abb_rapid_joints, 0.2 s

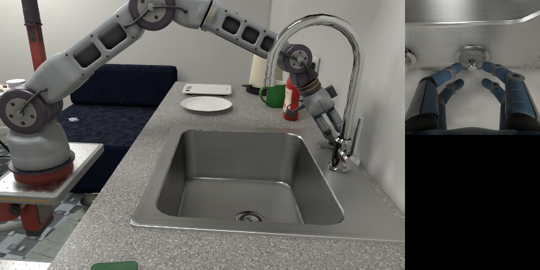R joints -5 48 67 -6 31 -81, 1142 64 211, 56 0 -83, 0 100 -1, 35, tips 18 -26 146, 18 26 147, -18 26 147, -18 -26 147. Torso joints 343. Base. Camera 821 -804 545, -6 92 -38, 100 7 2
MoveAbsJ [-5.3,47.8,66.9,-6.1,31.3,-80.7], vmax, fine, tool0;
g_MoveTo 35.4;
Set_thumb [18.4,-25.8,146.4];
Set_index [18.4,25.6,146.7];
Set_middle [-18.4,25.6,146.7];
Set_ring [-18.4,-25.6,146.6];
Set_torso [343.2];
Set_base [0.0,0.0,0.0];

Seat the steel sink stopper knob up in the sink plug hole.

MoveAbsJ [-5.3,47.9,66.8,-6.2,31.3,-80.6], vmax, fine, tool0;
g_MoveTo 34.2;
Set_thumb [18.4,-24.2,146.4];
Set_index [18.4,23.7,146.6];
Set_middle [-18.4,23.7,146.6];
Set_ring [-18.4,-23.7,146.6];
Set_base [-0.1,0.0,0.0];
